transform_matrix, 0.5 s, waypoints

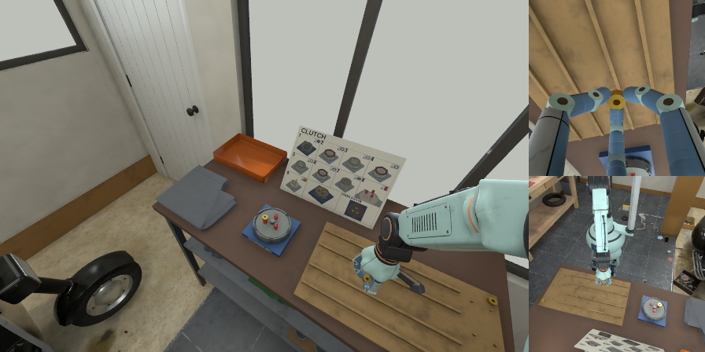R 415 153 112, 0 0 -100, -72 69 0, 17, tips 0 -17 146, 15 8 146, -14 7 146. Base. Camera 36 256 776, 59 40 -70, 56 -83 0
matrix: -0.694 -0.720 0.003 0.415 -0.720 0.694 -0.002 0.153 -0.001 -0.004 -1.000 0.112; gripper: 0.017; thumb: 0.000 -0.017 0.146; index: 0.015 0.008 0.146; middle: -0.014 0.007 0.146
base: 0.000 0.000 0.000

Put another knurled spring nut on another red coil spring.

matrix: -0.109 -0.994 0.007 0.444 -0.994 0.109 0.009 0.296 -0.009 -0.006 -1.000 0.114; gripper: 0.002; thumb: 0.000 -0.001 0.137; index: -0.005 -0.003 0.133; middle: 0.006 -0.003 0.134
base: 0.000 0.000 0.001
